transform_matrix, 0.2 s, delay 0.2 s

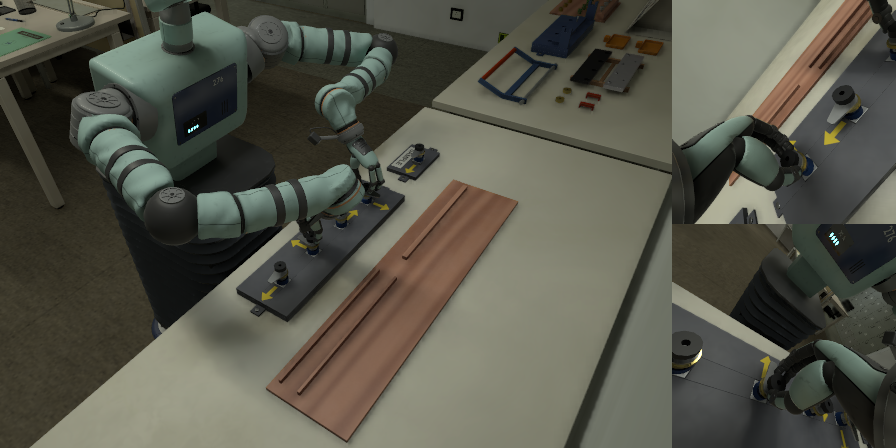R 437 -51 55, 0 0 -100, -93 37 0, 17, tips 12 25 104, 20 56 105, 5 54 104. L 434 160 54, 0 0 -100, -100 10 0, 20, tips 13 -24 104, 20 -57 105, 5 -57 105. Base. Camera 991 -681 795, -47 60 -65, 81 58 -5
right matrix: -0.371 -0.929 -0.003 0.437 -0.929 0.371 -0.003 -0.051 0.004 0.002 -1.000 0.055; gripper: 0.017; thumb: 0.012 0.025 0.104; index: 0.020 0.056 0.105; middle: 0.005 0.054 0.104
left matrix: -0.097 -0.995 -0.004 0.434 -0.995 0.097 -0.002 0.160 0.003 0.004 -1.000 0.054; gripper: 0.020; thumb: 0.013 -0.024 0.104; index: 0.020 -0.057 0.105; middle: 0.005 -0.057 0.105
base: 0.000 0.000 0.000

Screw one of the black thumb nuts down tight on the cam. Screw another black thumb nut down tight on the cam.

right matrix: -0.953 -0.302 -0.002 0.437 -0.302 0.953 -0.006 -0.052 0.004 -0.005 -1.000 0.053; gripper: 0.002; thumb: 0.014 0.035 0.101; index: 0.019 0.049 0.103; middle: 0.005 0.050 0.103
left matrix: -0.833 -0.554 -0.003 0.434 -0.554 0.832 0.006 0.160 -0.001 0.007 -1.000 0.053; gripper: 0.003; thumb: 0.014 -0.035 0.101; index: 0.019 -0.051 0.103; middle: 0.005 -0.050 0.103
